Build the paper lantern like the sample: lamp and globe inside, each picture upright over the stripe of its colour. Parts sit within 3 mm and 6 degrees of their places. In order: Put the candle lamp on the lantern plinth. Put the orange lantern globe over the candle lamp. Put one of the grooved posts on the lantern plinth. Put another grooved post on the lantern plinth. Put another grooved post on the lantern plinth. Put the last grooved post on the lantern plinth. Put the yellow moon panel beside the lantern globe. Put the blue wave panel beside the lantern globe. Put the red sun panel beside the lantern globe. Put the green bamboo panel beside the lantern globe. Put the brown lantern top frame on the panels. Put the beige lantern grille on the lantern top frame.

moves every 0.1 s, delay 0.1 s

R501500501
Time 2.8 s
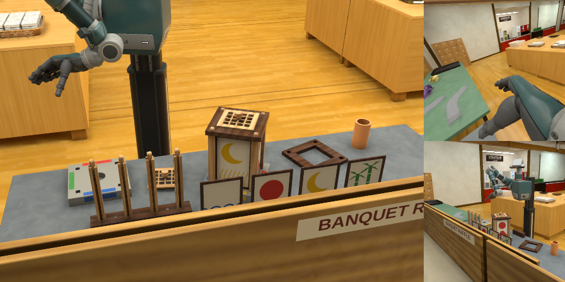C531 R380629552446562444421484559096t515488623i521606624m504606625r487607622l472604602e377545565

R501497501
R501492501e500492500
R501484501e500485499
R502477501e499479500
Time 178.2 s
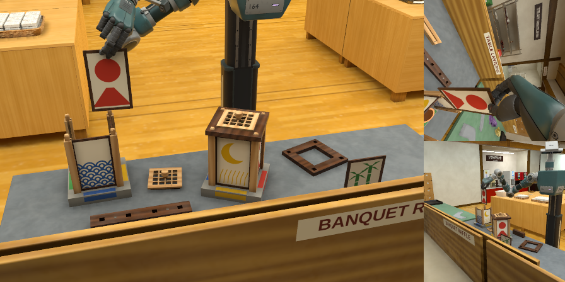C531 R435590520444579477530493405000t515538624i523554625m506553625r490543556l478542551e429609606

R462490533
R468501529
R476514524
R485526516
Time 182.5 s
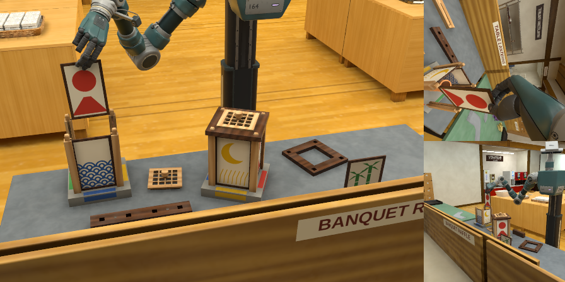C531 R414607538443578474532493406000t515538624i524554624m506553625r490543556l478542551e443631623

R501504501
R501504501500500500500
hold
Rt503508497i499496499m500495497
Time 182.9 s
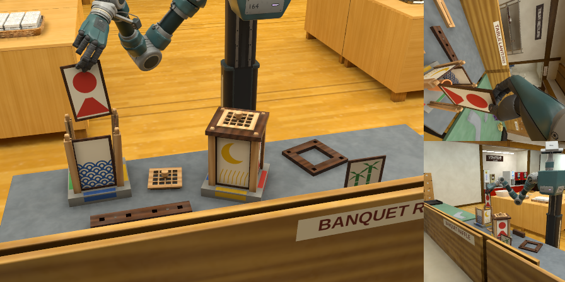C531 R414608538443578474532492406000t513538624i524553624m505553625r490543556l478542551e444631624

hold
hold
R502499500
R502497500
R502494500t504509498
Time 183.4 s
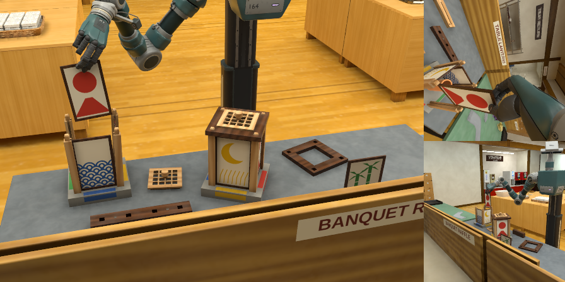C531 R414608538443578474532492406000t514538624i524553625m506553625r490543556l478542551e444631624

R501492501
R501491501
R501493501
hold
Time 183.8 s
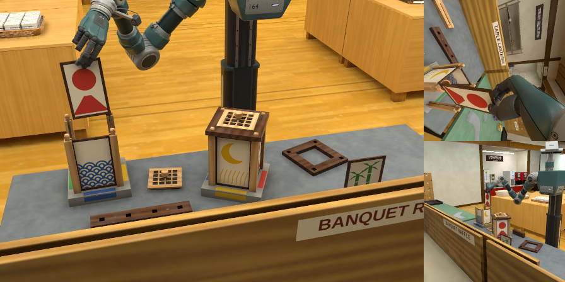C531 R414605538443578474532492406000t515538624i524554625m506553625r490543556l478542551e442630623

hold
R501499501
hold
hold
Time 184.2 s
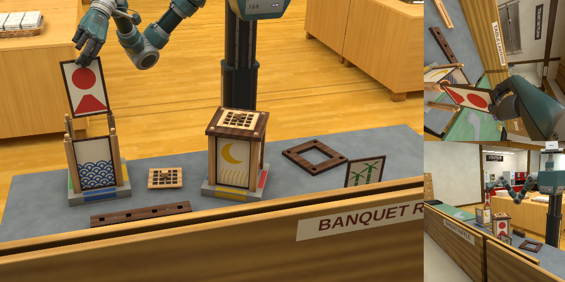C531 R414605538443578474532492406000t515538624i524554625m506553625r490543556l478542551e442630623

hold
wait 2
R501500501500500501500
R501501501501500502500
R501502501503499503500
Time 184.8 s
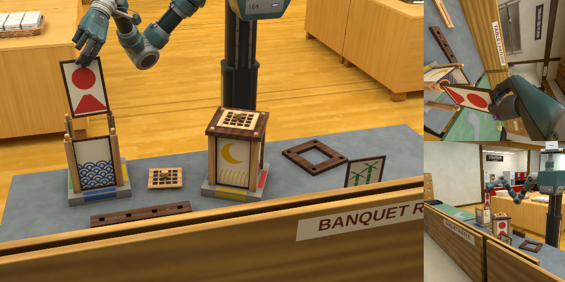C531 R414605538442578475532493406000t515538624i524554625m506553625r490543556l478542551e442630623

R502502500504499504500
R502501500503499504500
hold
R501500501501500501500
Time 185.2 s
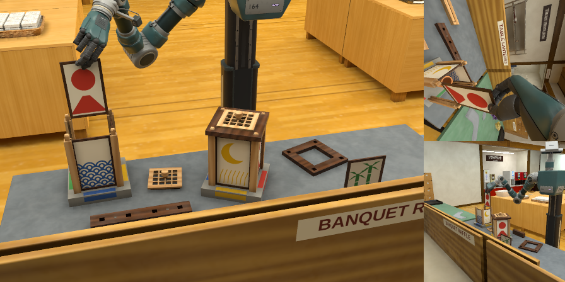C531 R414606537439576477534499406000t515538624i524554625m506553625r490543556l478542551e440628623

hold
hold
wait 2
R501500502500499501500
R501500502501497501500
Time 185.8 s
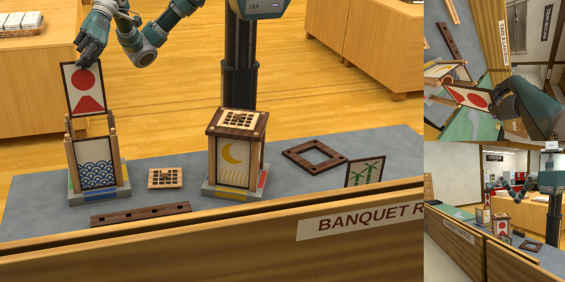C531 R414606537438576478533500406000t515538624i524554625m506553625r490543556l478542551e440628623

hold
R500499502501498500500
R501499502501498500500
R501499501
